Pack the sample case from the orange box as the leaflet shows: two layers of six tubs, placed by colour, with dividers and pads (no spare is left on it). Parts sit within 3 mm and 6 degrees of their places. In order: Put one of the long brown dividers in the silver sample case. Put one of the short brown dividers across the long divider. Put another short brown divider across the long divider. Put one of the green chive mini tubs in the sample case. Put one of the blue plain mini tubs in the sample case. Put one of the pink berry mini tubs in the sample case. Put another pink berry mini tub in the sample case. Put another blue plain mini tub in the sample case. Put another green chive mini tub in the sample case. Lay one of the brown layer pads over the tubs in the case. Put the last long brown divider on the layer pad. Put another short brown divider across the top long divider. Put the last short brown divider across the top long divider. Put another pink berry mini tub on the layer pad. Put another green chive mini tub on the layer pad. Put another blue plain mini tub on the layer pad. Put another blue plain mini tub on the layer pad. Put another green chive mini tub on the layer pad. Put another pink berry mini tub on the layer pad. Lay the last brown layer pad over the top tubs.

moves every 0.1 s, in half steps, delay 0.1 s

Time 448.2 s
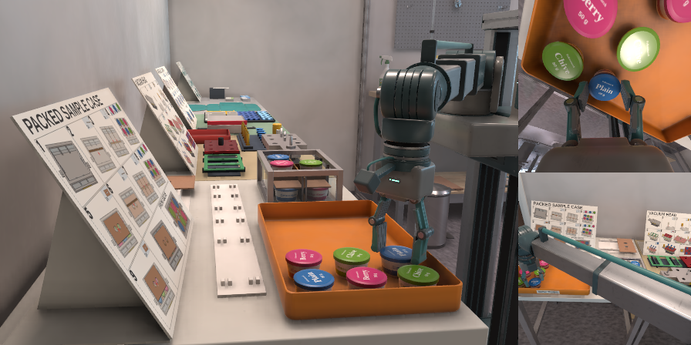C514 R554571417500600500430500571053e565514439

R500500500500502500496
hold
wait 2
R502482501
R499462509499498497500
R489444541498496496500
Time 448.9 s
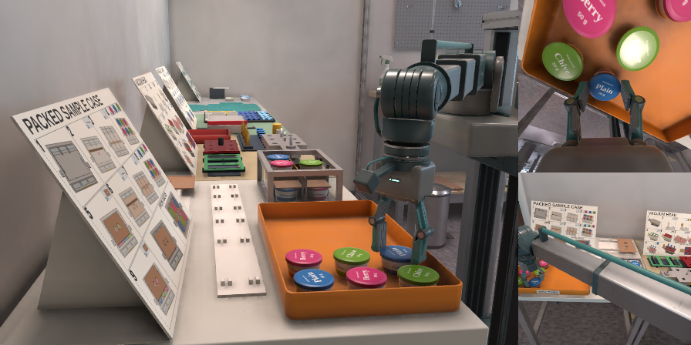C514 R554571417500600500430500572053e566514440

R478440582496496495500
R470446615494496494500
R468454630493496493500
R466462636494496491500
R465466638494496491500
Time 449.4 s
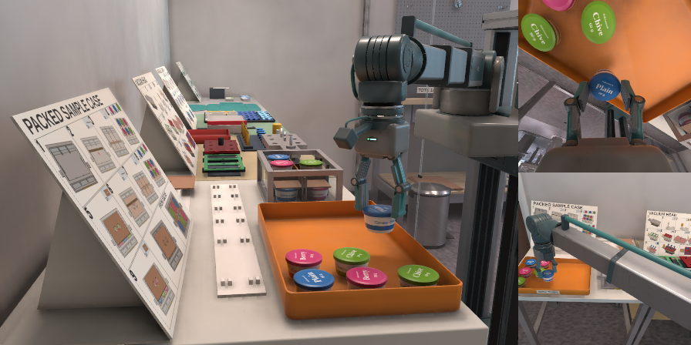C514 R549558436504600497428505569053e560503459

R465468638494496491500
R465468638493496493500
R463468637493496493500
R464468640493496493500
R464470640494494491500
